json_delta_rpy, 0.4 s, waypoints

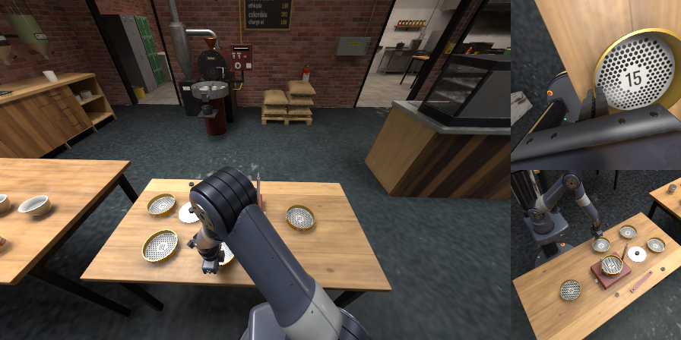R 308 330 45, -1 0 -100, 100 0 -1, 3. Base. Camera 26 158 814, 76 2 -64, 3 -100 0

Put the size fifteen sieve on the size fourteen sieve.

{"arm": {"position": {"x": 49.5, "y": -41.5, "z": 137.9}, "rotation": {"roll": 0.1, "pitch": -0.4, "yaw": 0.0}, "grip": 0.00}}
